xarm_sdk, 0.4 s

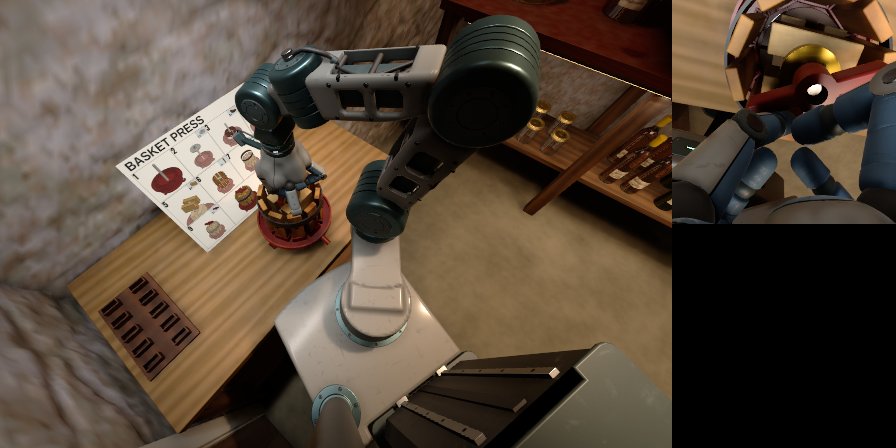R 360 28 202, 1 0 -100, -24 -97 0, 0, tips 0 2 156, 20 0 124, 0 21 125, -21 0 125. Base. Camera -6 129 738, 40 -25 -88, -52 -85 0
arm.set_servo_cartesian([359.9, 28.0, 201.7, -179.9, -0.6, -13.8])
arm.set_gripper_position(0)
arm.move_thumb(0.0, 2.3, 156.4)
arm.move_index(20.4, 0.0, 124.3)
arm.move_middle(0.0, 20.9, 124.6)
arm.move_ring(-20.9, 0.0, 124.7)
base.move(0.0, 0.0, 0.0)

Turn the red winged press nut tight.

arm.set_servo_cartesian([425.9, 44.9, 199.8, -179.9, -0.1, -13.8])
arm.set_gripper_position(11)
arm.move_thumb(0.0, -0.7, 157.4)
arm.move_index(20.4, 0.0, 124.2)
arm.move_middle(0.0, 20.8, 124.7)
arm.move_ring(-21.0, 0.0, 124.6)
base.move(-0.1, 0.0, 0.0)
